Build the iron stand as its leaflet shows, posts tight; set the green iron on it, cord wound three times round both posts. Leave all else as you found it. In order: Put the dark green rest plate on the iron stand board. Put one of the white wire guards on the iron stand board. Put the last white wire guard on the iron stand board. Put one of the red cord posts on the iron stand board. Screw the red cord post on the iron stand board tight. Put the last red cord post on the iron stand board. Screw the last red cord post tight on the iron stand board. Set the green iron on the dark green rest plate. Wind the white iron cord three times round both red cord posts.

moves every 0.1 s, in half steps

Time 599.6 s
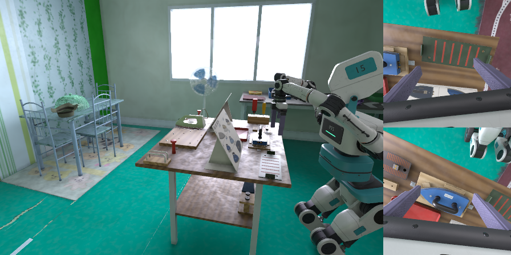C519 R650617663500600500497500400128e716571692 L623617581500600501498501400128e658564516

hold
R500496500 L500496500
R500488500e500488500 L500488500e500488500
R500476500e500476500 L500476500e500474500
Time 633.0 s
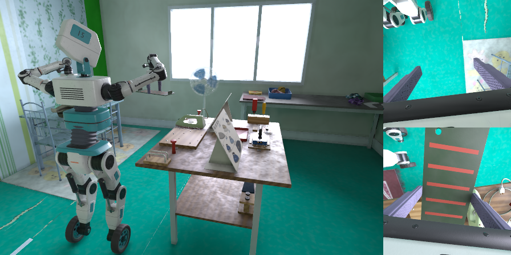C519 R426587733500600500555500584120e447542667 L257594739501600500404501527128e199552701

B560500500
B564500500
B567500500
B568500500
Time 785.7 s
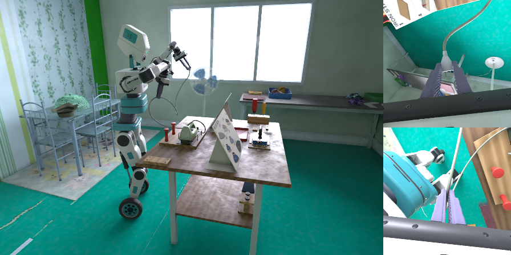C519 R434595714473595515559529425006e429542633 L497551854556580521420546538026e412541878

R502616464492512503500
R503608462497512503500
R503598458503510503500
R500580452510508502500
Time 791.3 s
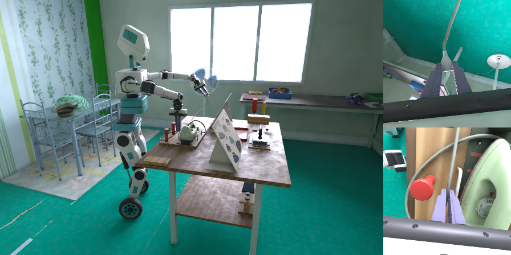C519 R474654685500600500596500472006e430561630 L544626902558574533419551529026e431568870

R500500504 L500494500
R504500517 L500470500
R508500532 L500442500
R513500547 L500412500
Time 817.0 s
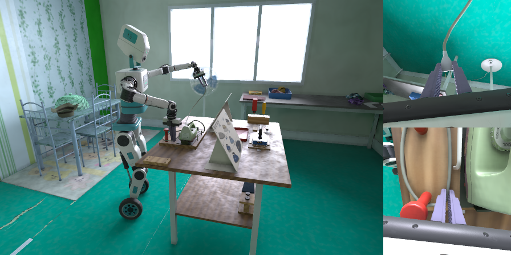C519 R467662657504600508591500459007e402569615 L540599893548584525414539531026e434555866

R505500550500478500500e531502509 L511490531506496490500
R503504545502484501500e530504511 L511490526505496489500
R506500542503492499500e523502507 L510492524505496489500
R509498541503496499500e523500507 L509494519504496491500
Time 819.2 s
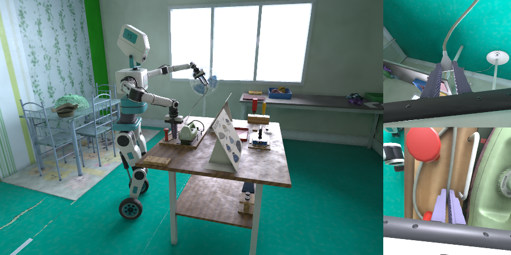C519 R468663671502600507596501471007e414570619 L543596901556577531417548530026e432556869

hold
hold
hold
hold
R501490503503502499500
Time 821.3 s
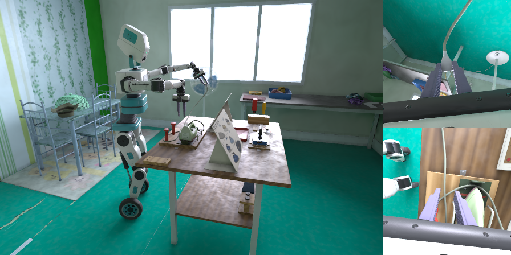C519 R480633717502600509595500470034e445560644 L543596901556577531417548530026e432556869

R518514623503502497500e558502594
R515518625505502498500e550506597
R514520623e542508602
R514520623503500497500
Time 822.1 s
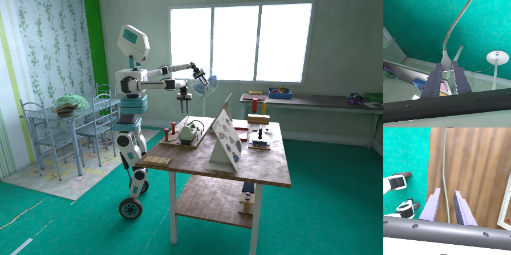C519 R486641775504599513595500468034e460565692 L543596901556577531417548530026e432557869

R512516600503500497500
R511512576
R508508549503500497500
R506504522
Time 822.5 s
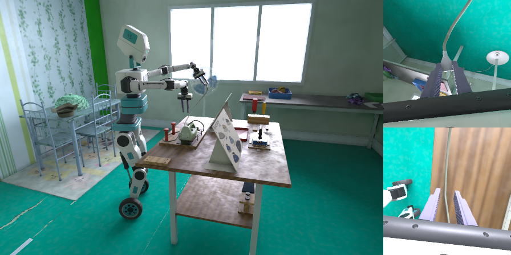C519 R488644790505599515595500468034e458569710 L543596901556577531417548530026e432557869

R504500506
hold
R502500501
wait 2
R498508499
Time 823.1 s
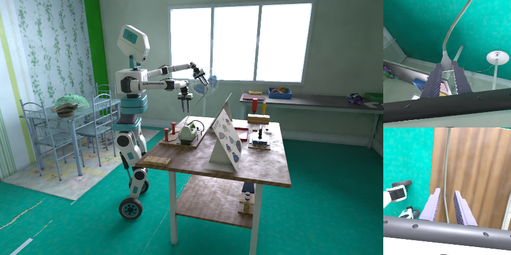C519 R488644790505599515595500468034e458569710 L543596901556577531417548530026e432557869

R498520499500498500500
R498540499500494500500
R496558498498490499500
R496564498497488501500
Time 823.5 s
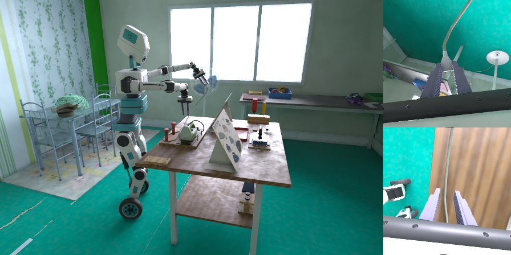C519 R488652790505599515596499472034e457573711 L543596901556577531417548530026e432557869

R496564498499488502500
R496556498500490500500
R498544499
R500534500
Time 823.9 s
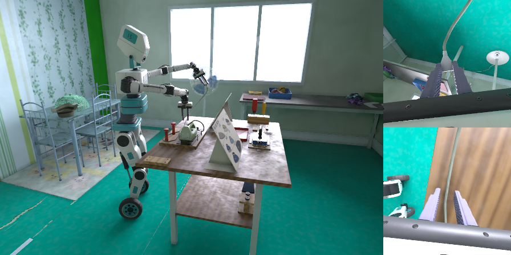C519 R487664790503599515598500479034e456580713 L543596901556577531417548530026e432557869

R500528500500500500466
R500518500
hold
hold
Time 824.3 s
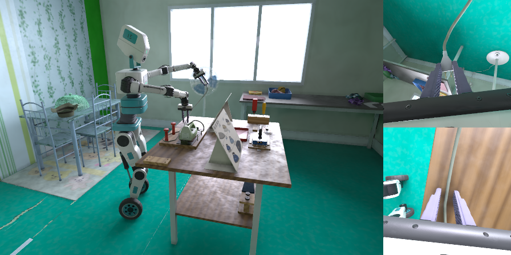C519 R487668790503599514598500479019e455583714 L543596901556577531417548530026e432557869

hold
hold
hold
R497492497500506500500 L496498500501500503500
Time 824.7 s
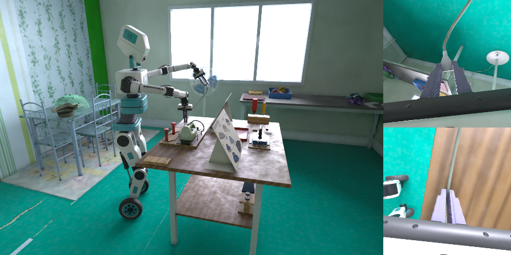C519 R487668790503599515598500478007e455583714 L543596901556577531417548530026e432557869

R492480492500514500500 L487496501500502506500
R486462488500526500500 L473494502499502513500
R478448480500538500500 L460492503496504520500
R475442472500544500500 L454490500496504520500
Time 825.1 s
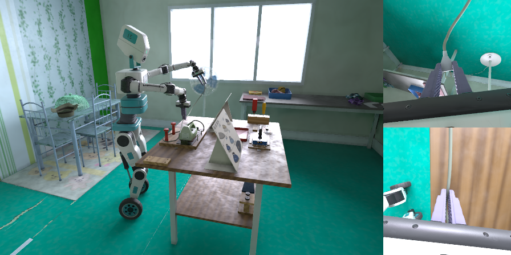C519 R483659786507599514590499457007e458577708 L536595902548583528413539531026e432555868

R471444466499546502500 L455490498496504516500
R470454457499546502500 L454492491496504516500
R470466446500544500500 L454494476492504518500
R469474429503544499500 L452494449490504518500
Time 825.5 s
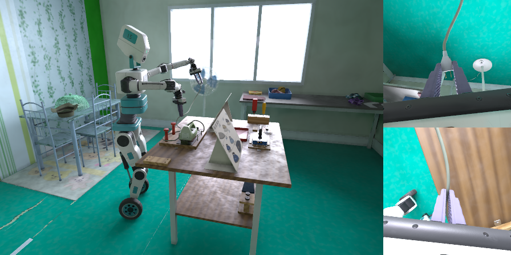C519 R477650778511599512573500432007e460569697 L527594899539589524410531532026e429553870

R466478410503546497500 L446492423491504516500
R461480397505546493500 L439492407493504512500
R457482386506544492500 L440492395494502504500
R456486382503536493500 L441494388494500498500
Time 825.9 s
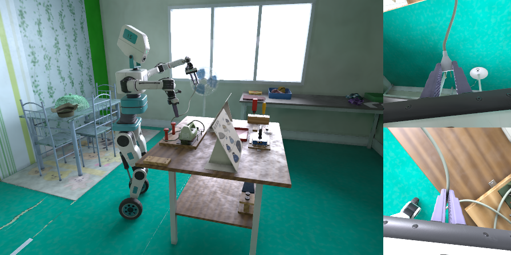C519 R468645753522597511543501410007e459563675 L513592876534592518409527533026e422553876

R456488384503528493500e470482401 L441492388493500497500e463498521
R455490390500518496500e463482407 L445492394494502498500
R455492396494508504500e459486411 L449494400494504498500
R451496399489502517500e456486423 L451494406494506498500
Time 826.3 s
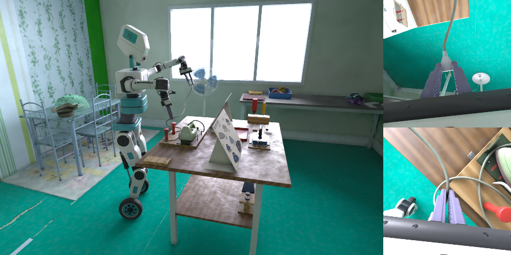C519 R458643729524597508533500406007e450560653 L501590854537592514411531533026e415552879

R448496402484500532500 L450492407496508498500
R447496404489498541500 L450494407496510498500
R446496406501498544500 L453494404496512500500
R454496409515498537500e393510399 L459494402494510500500
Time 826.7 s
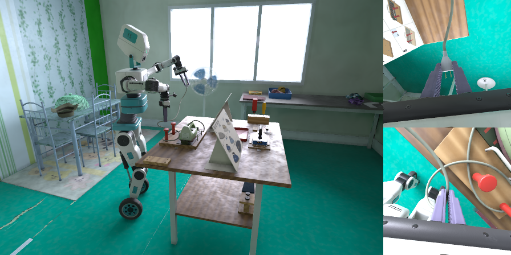C519 R447642710498600504533504406007e436559635 L492589836539592510414533539026e415551879

R461496412530498526500e357520397 L466494405492506499500
R468496417539500516500e331530405 L471494410492506499500
R474496422541504500500e315536429 L474496411492506499500
R477498425540506488500 L477498415489504500500
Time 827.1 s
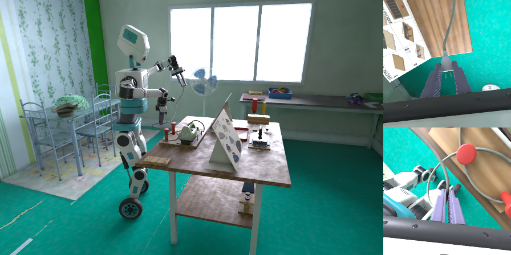C519 R440641690489593535531537412007e400565615 L484588814541591502416536540026e421548875

R477498425536508481500 L477498416489504500500
R477498421529510471500e310516513 L475498409489504500500e535478469
R474498413520514463500e315492537 L473498400489504500500e537472463
R472498406508512460500e336480555 L469498398488506502500
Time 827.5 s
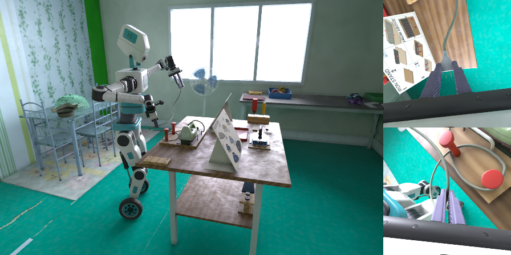C519 R434640672514584553534546418007e358568617 L478587793540591494417539539026e429543868

R474498407495506459500e362492566 L471498403488506502500
R480498413486500462500e392510565 L475498409488506504500
R487498418479496463500 L478500419490504502500
R494496422471490466500 L478500428492504503500
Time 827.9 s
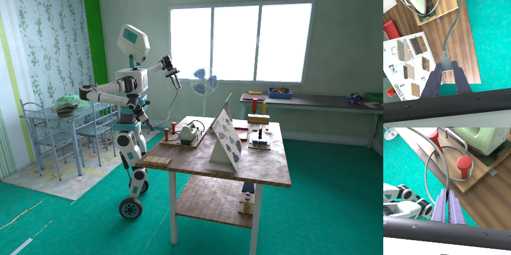C519 R430639655537581546544528415007e332569631 L473587776539591487417541539026e437539858

R500496422463486469500 L480500433492504503500
R506498429469484476500e477520523 L482500438492504503500
R509498437483486484500 L485500448495504502500
R508498449494488493500 L487500458495502502500
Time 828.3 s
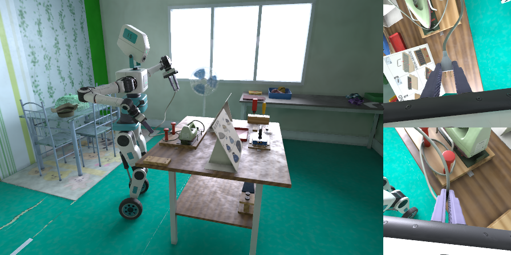C519 R432639638548580534557501418007e327573637 L469587761536591481418541539026e442537849

R507498464499490497500 L493500471
R505498478 L495500485
R502498490498498499500 L498500495500502500500
hold
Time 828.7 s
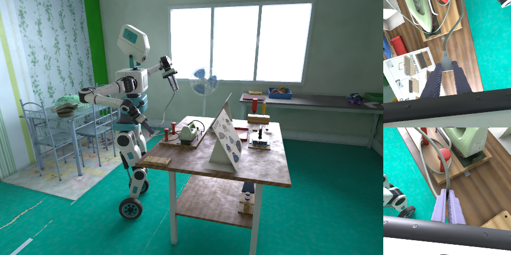C519 R433638635548580536560500420007e330574634 L468587758536591480418541539026e444536846

hold
hold
hold
R516500494499498502500 L525498493
R538500488499494502500 L556498486
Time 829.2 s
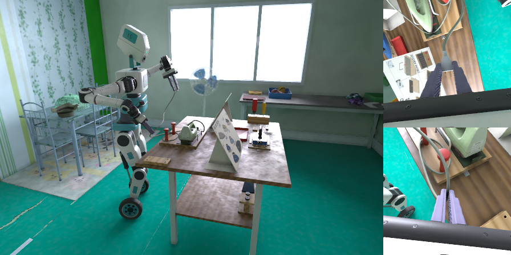C519 R434638634548580536560500420007e331574633 L470587758536591480418541539026e444537845

R563502483499488502500 L589500479503500499500
R579502483497484501500e582504443 L610500475
R580500486497482501500e589504448 L610498475501498498500
R572498489498482499500 L599498481502498496500
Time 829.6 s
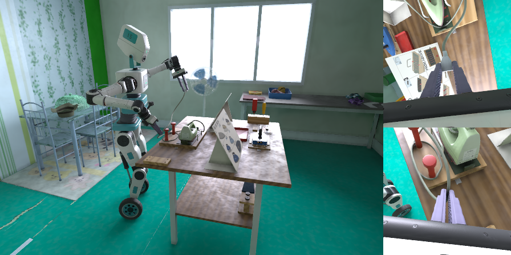C519 R450639631543580542569501428007e348574621 L492587753535592481417540539026e449540836

R550500495498482499500 L566500493
R530506502497482503500 L534508506501500498500
R518514508491482505500 L515520515503500503500
R514522508488482508500 L511534520504500506500
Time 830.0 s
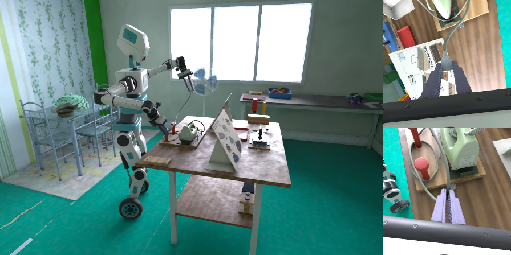C519 R458639631536582545578501437007e362572616 L502588753536592483417540540026e451542833

R511528509485482511500 L507546525506500507500
R509530515482482512500 L507550531507498509500
R509524521480484511500 L509550536506498511500
R508518527480486511500 L510552543508496512500
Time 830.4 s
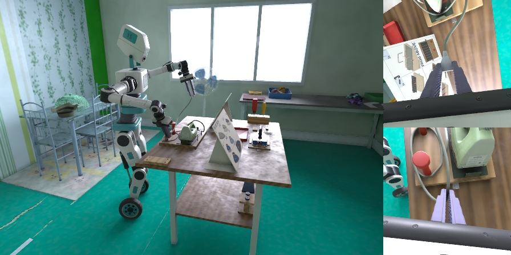C519 R460646634523589539586501448007e372570614 L503598759530595487414532540026e452546835

R511516537478486510500 L512556555508494512500e499520517
R515516543476488511500 L512558564506492511500e496520524
R514514549476488511500 L514562569505490513500
R515512552476488510500 L516566570506490516500
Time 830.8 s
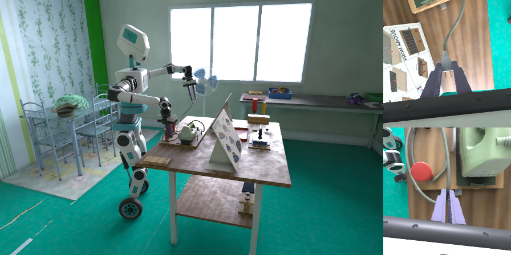C519 R463650644510597523591500458007e385568613 L507613773520598494409521536026e452552840

R514510549481490509500 L515564567506494516500
R514508549484492506500 L512564564505496513500
R511506550487492505500 L510572563504498510500
R512504553488492504500 L510578565503500508500
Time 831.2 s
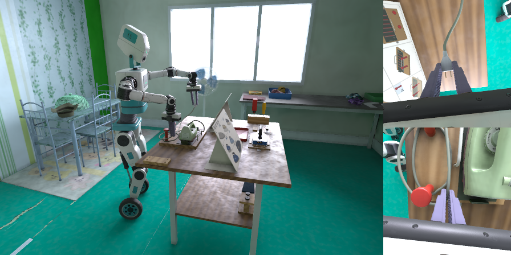C519 R466652655504599510593500464007e399566615 L510628788509600498406509533026e452559843

R512504555490492504500 L508582564
R510504554492492503500e561488519 L507580561e490522518
R507504551493492501500 L505574556
R507502544493494501500 L503564549501500498500e486538522
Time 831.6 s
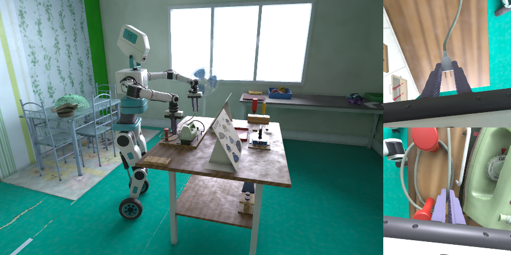C519 R468653666501600502595500470007e412564619 L511646801507600499406507533026e449566849

R507502535495496502500e537498515 L502550538
R507500525e523504512 L503532525
R504500512 L501516513
hold
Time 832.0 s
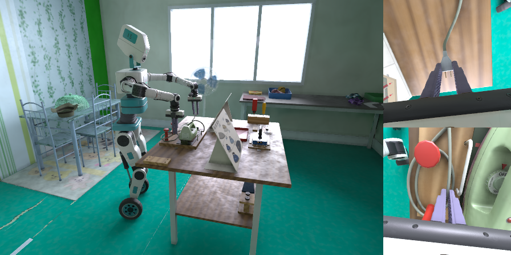C519 R469653671499600499596501471007e418564622 L512654807508600499406508533026e447571851

R502498505503498499500
hold
hold
R505498513 L503498508502502501500
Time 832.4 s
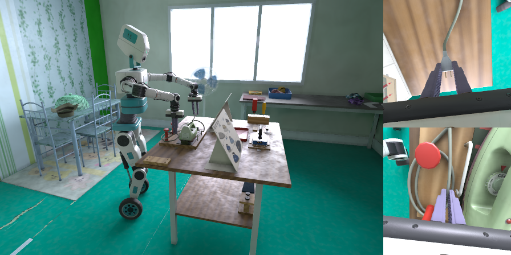C519 R469653672499600499596500472007e418564622 L512654807508600499406508533026e447571851

R510496524503500497500 L506498518
R512496533 L510500528
R514496538 L511500535501500498500
R513496536 L511498531
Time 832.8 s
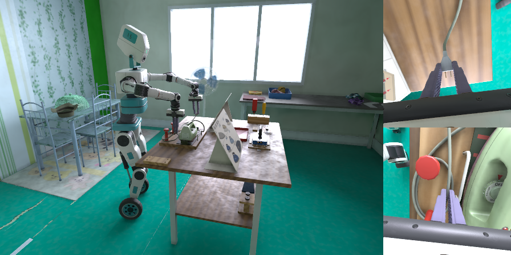C519 R470653677500600499596500472007e422564624 L513654813508600500406507534026e447571853

R514496530 L508498523
R512496522 L504500512
hold
hold
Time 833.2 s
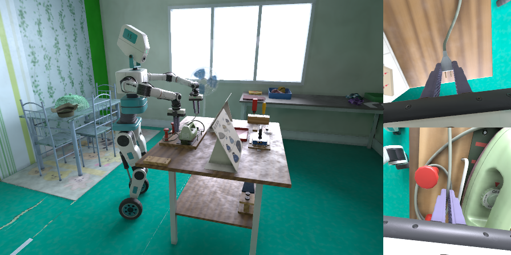C519 R471653680500600500596500472007e425564626 L514653816508600500406508534026e446571853

hold
hold
hold
L488500497500502500500
